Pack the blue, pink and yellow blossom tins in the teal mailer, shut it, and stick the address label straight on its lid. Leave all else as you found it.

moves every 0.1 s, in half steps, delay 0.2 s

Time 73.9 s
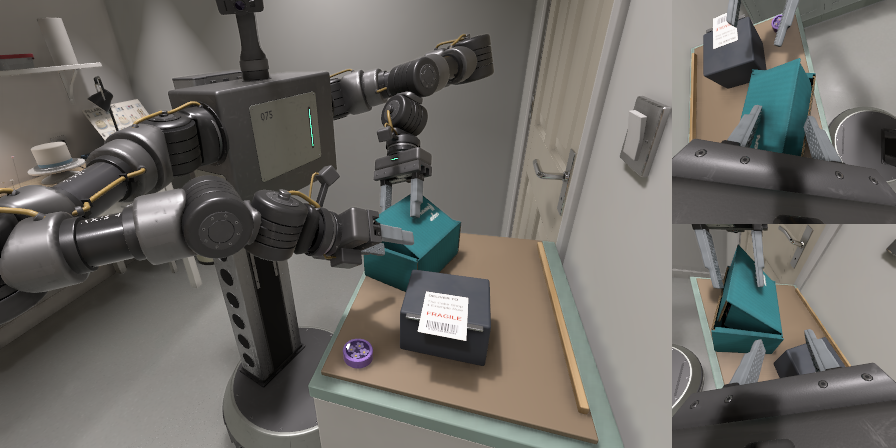C526 R519574376578545543562442447056e405542324 L525579407487577438429537561060e581515489

L500508503513500513507
L496508505514500515500
L492510509511500511509
L490512507500500500500
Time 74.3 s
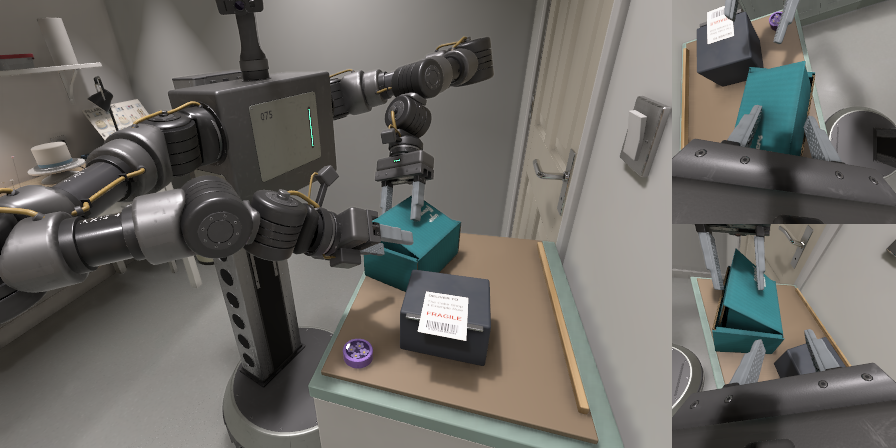C526 R519574376578545543562442447056e405542324 L525580407482579442428529562060e581516490

L494514505490500490500
L497516502489500489500
L500516503494500492495
L498516501500500500500
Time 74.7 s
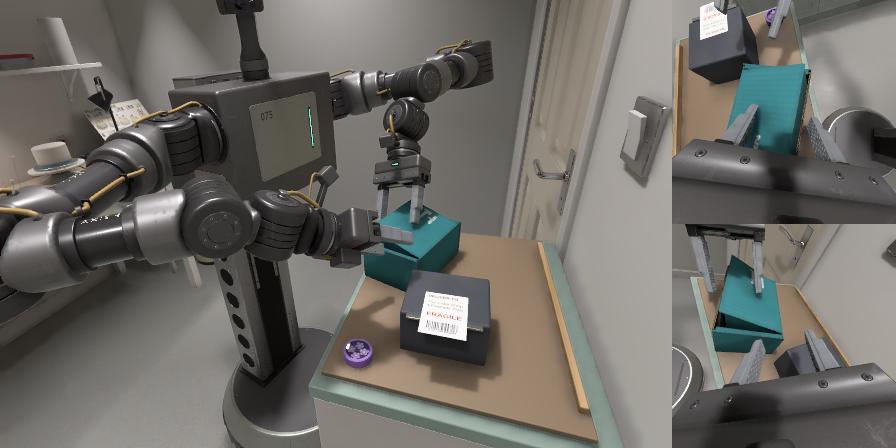C526 R519574376578545543562442447056e405542324 L524583408483578440428532562069e581518489

L500514500505500506500
L500512500509500508500
L502510499509500508500
L502508499508500507500
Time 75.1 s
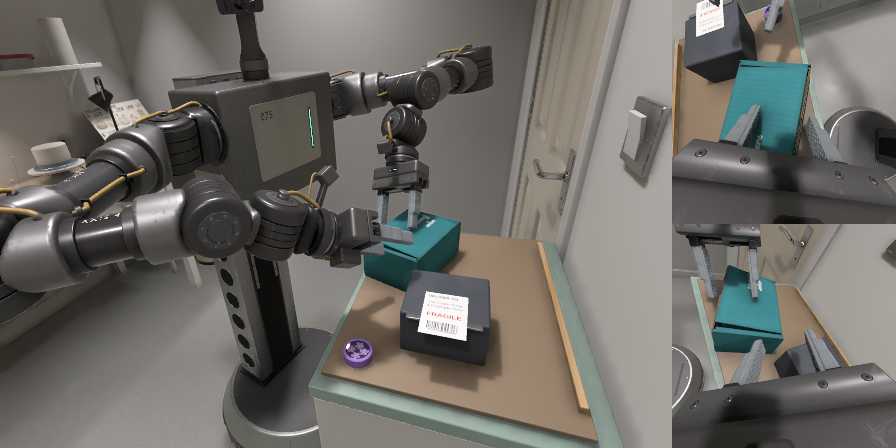C526 R519574376578545543562442447056e405542324 L523585408483578440428531562064e582521489

L502506499505500506500
hold
hold
R497500492508504501500 L502482499
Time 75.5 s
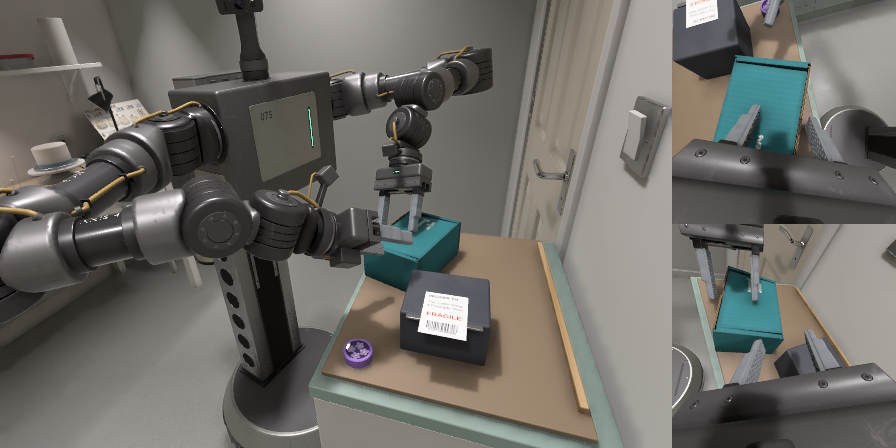C526 R518574376579545543562442447056e405542324 L523586408480580444427525563064e582522489

R490498487517510502500 L504458502501498502500e497462510
R481498479528518504500 L513432510499490506500e500446530
R476494475536524505500 L525420526499482511473e505444556
R474494469546530508500 L550426545498474517500
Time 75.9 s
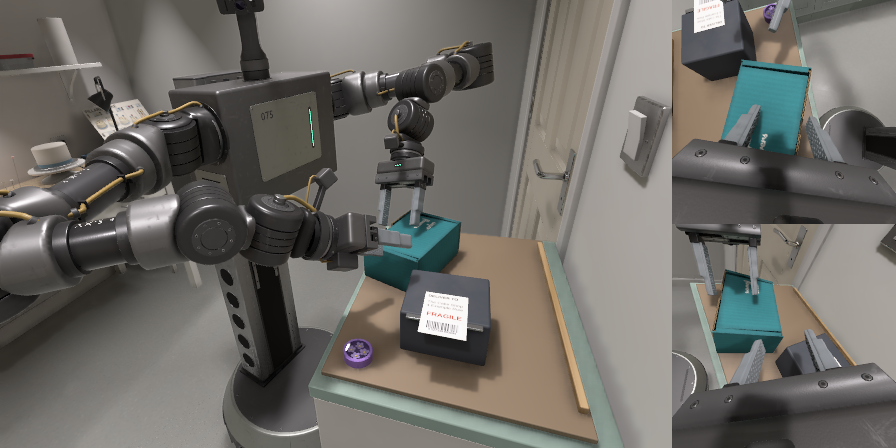C526 R517574374580542543560448440056e403543325 L524581408479580444426524562064e582519490

R476494468552532508500 L569438561497470520460
R477498467554534509500 L582456568497470522460
R480498467554534509493 L582468571497470525463
R480498467553532507500 L577478567495474524500
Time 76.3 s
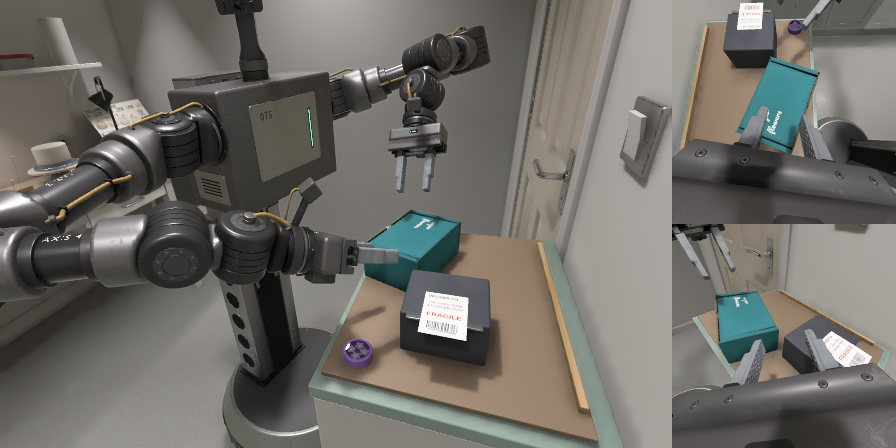C526 R512574368586534538547475415056e392544327 L535567418481577439413516547037e584511506

R480498465555532506487 L570482562496476521500
R482500466555530506500 L553488550497484515500
R486502465555530506494 L536490533497490510500e493506563
R486504463556530505500 L519496515e494498532
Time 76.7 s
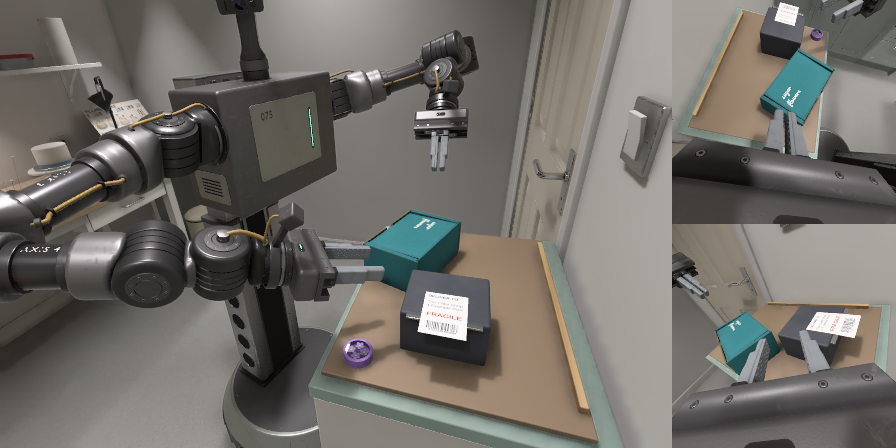C526 R508573361592526528526513404043e383545330 L550563432481572433405503530005e587517533

R488506461558530503494 L507498502501498502500e499498508
R492508463557530502500
R496512462557530502500 L500500500
R500514464557530502500
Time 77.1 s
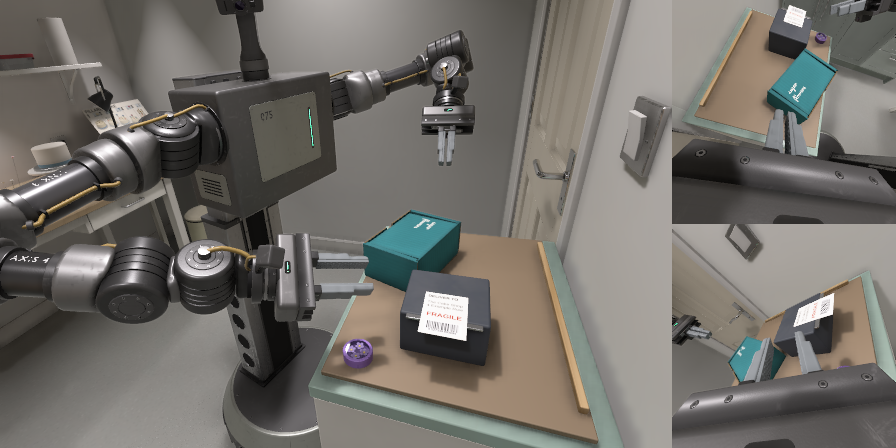C526 R506574354596520518506551414031e378545332 L553562435481571432404500527005e586518541

R504516466556528500500
R511518471557528499500e518510494
R517520472556530497500
R522520476555530496500
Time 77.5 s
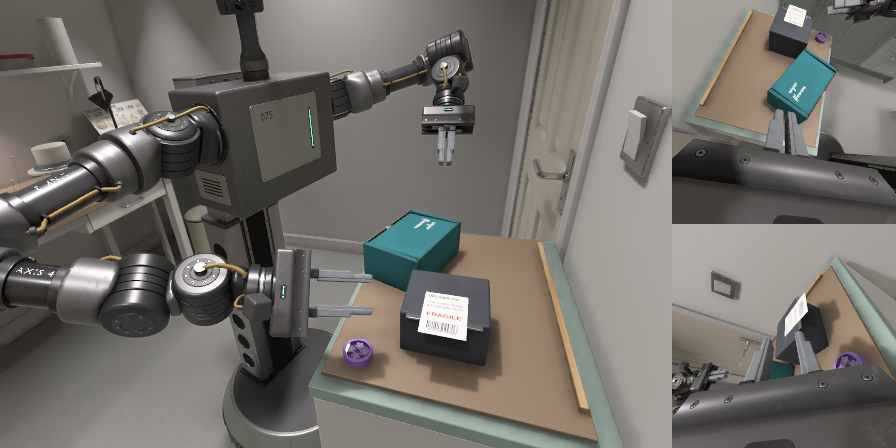C526 R506577346599516505490580441031e378547333 L553562435481571432404500527005e586518541

R523524477555528496500
R525520483551526494500
R525518486545524493500
R526514491533518497500
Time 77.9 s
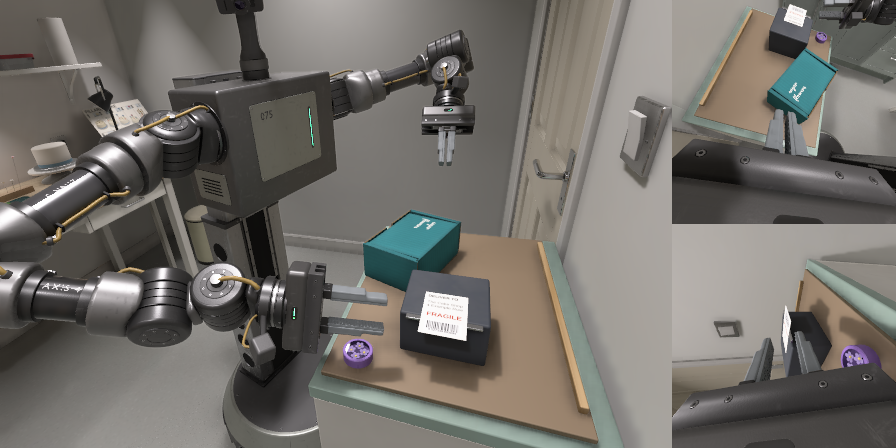C526 R510581341598515491484597480031e383551331 L553562435481571432404500527005e586517541

R522510493520512500500
R515504496
R504502499503502500500
hold
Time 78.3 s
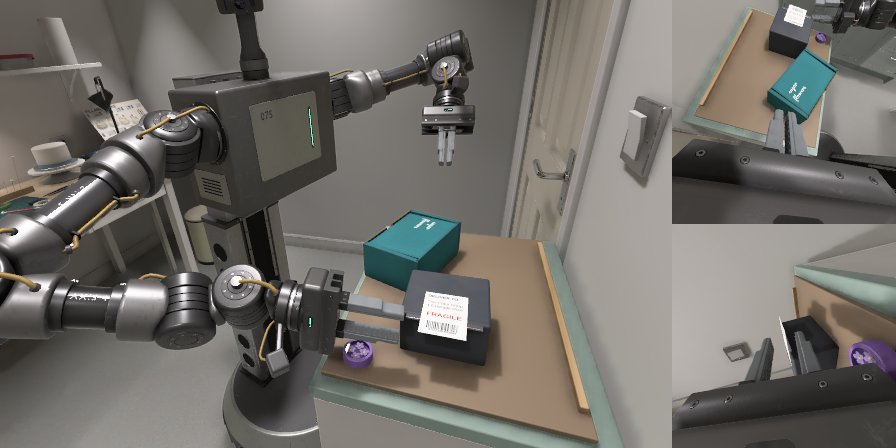C526 R515584339597516483485599502031e390556330 L553562435481571432404500527005e586517541

hold
hold
R516500498
R531500494 L500500500
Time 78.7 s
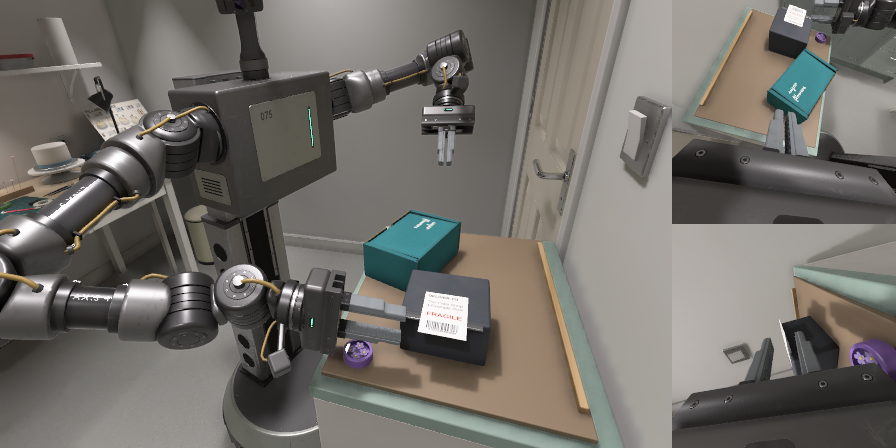C526 R515584339597516483484599503031e390556330 L553562435481571432404500527005e586517541

R540500492
R538500494
R535500493
R531498494
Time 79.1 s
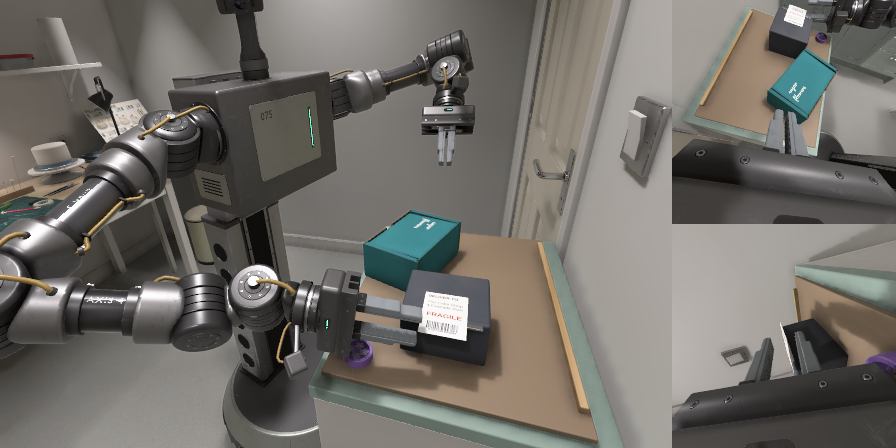C526 R521584338597516483484599503031e395557329 L553562435481571432404500527005e586517541

R518498497
hold
R500500500
R500500500500500500469
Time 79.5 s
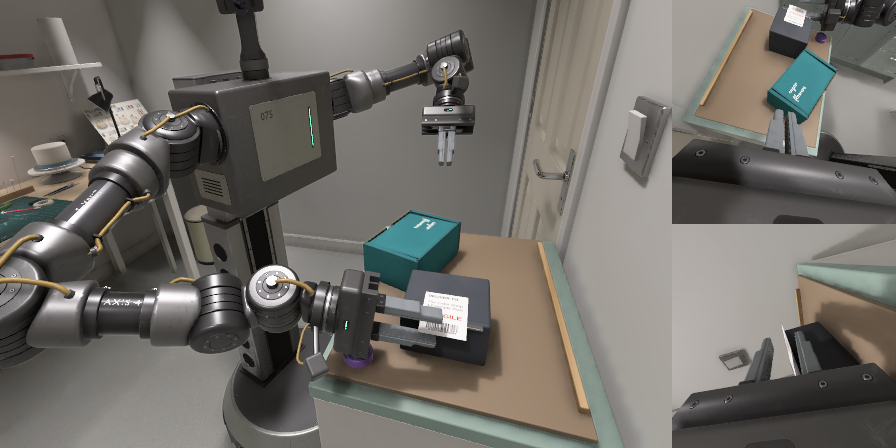C526 R527584337597516483484599503031e400559328 L554562435481571432404500527005e586517541

hold
hold
hold
hold
R498500501
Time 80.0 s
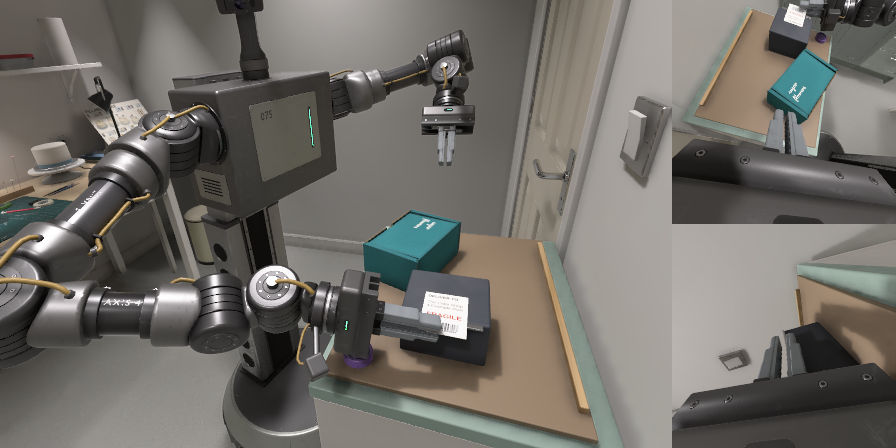C526 R527584337597516483484599503003e400559328 L553562435481571432404500527005e586517541

hold
hold
R499486498 L489498489500502500500
R498470497 L473494475500504500500
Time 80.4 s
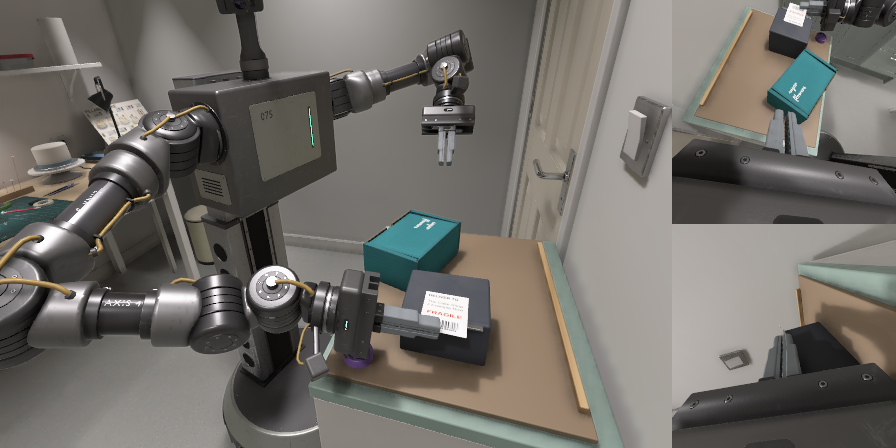C526 R527584337597515482485599503001e400559328 L553562435481571432404500527005e586517541

R496454495498496501500e487460493 L454492457500508500500
R496446498496488501500 L442488444502510499500
R502436516491478502500 L432488434503514498500
R507434535488470504500 L428488429503518498500
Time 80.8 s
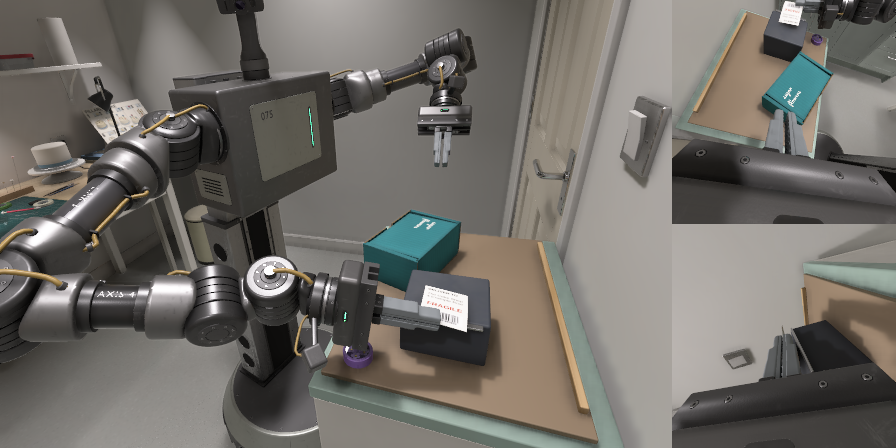C526 R526579337597515483485599502000e399556327 L549561430479571433404500529005e587516534

R510436553488466504500 L427494427503518498500
R512448561488464504500 L432504431506518498500e479478393
R513458566487462503500 L437520437506518498500e476488400
R511466567485462504500 L447532447506516498500
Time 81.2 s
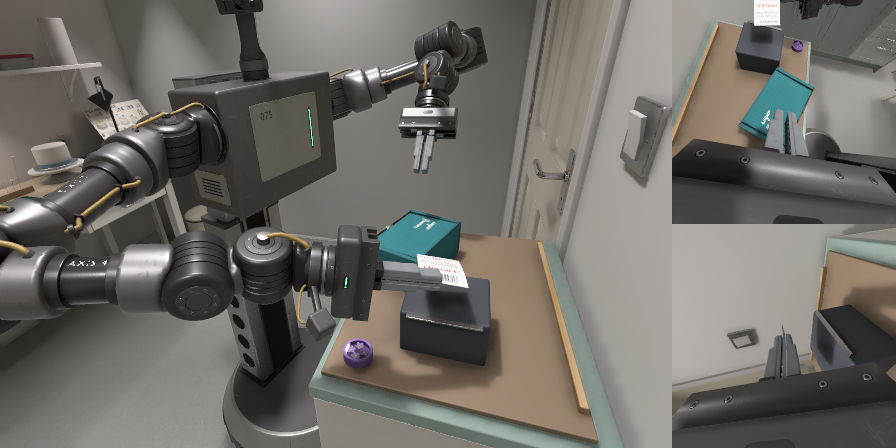C526 R527566343599517500483598492000e398547326 L535559416473573437408500540005e585511513

R512474569485464504500 L465538464505510496500
R513480573487464503500 L483534481503506498500
R512486571487464503500 L495520496
R510490573487462503500
